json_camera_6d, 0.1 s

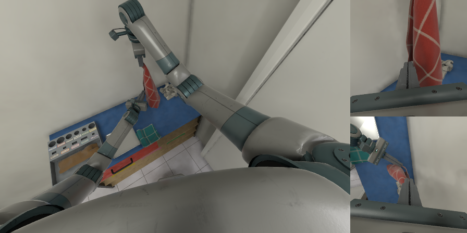R -187 -292 680, -14 26 96, -25 -95 22, 2. L -226 -172 893, 13 -71 69, 99 11 -8, 2. Base. Head -12 58. Camera 1608, 0 -53 -85
{"right": {"position": [-0.187, -0.292, 0.680], "rotation": [-0.959, 0.204, -0.198, -0.245, -0.945, 0.216], "gripper": 0.002}, "left": {"position": [-0.226, -0.172, 0.893], "rotation": [0.020, -0.691, -0.722, 0.991, 0.109, -0.076], "gripper": 0.002}, "base": [0.000, 0.000, 0.000], "head": [-0.210, 1.014]}

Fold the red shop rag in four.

{"right": {"position": [-0.173, -0.274, 0.668], "rotation": [-0.958, 0.180, -0.222, -0.204, -0.975, 0.089], "gripper": 0.000}, "left": {"position": [-0.227, -0.180, 0.874], "rotation": [0.167, -0.690, -0.704, 0.967, 0.255, -0.021], "gripper": 0.000}, "base": [0.000, 0.000, 0.000], "head": [-0.210, 1.014]}
